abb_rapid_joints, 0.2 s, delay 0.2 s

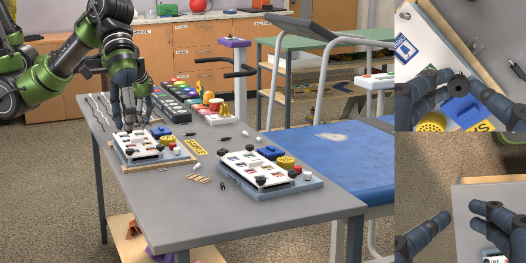R joints 41 10 121 -28 -100 -146, 378 -547 1074, 0 0 -100, -4 100 0, 20, tips 0 -19 145, 12 18 147, -12 18 147. L joints -19 10 86 -34 -79 -115, 552 118 877, -2 -2 -100, 71 71 -3, 16, tips 0 17 145, 12 -16 147, -12 -17 146. Torso joints 722. Base. Camera 196 -1605 1387, 29 91 -30, 95 -31 -3
T_ROB_R: MoveAbsJ [41.1,10.4,120.7,-28.2,-99.8,-145.9], vmax, fine, tool0;
T_ROB_R: g_MoveTo 20.0;
T_ROB_R: Set_thumb [0.0,-19.0,145.0];
T_ROB_R: Set_index [11.5,18.1,146.5];
T_ROB_R: Set_middle [-11.5,18.0,146.6];
T_ROB_L: MoveAbsJ [-19.0,10.4,86.2,-34.3,-79.4,-114.7], vmax, fine, tool0;
T_ROB_L: g_MoveTo 16.3;
T_ROB_L: Set_thumb [0.0,17.2,145.0];
T_ROB_L: Set_index [11.5,-15.8,146.6];
T_ROB_L: Set_middle [-11.5,-16.5,146.3];
Set_torso [721.5];
Set_base [0.0,0.0,0.0];

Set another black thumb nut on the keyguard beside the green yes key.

T_ROB_R: g_MoveTo 20.3;
T_ROB_R: Set_thumb [0.0,-18.8,145.2];
T_ROB_R: Set_index [11.5,18.1,146.4];
T_ROB_R: Set_middle [-11.5,17.7,146.7];
T_ROB_L: MoveAbsJ [-19.2,10.3,84.5,-34.9,-78.3,-113.8], vmax, fine, tool0;
T_ROB_L: g_MoveTo 1.2;
T_ROB_L: Set_thumb [0.0,11.6,143.4];
T_ROB_L: Set_index [11.5,-10.1,145.0];
T_ROB_L: Set_middle [-11.5,-12.7,145.2];
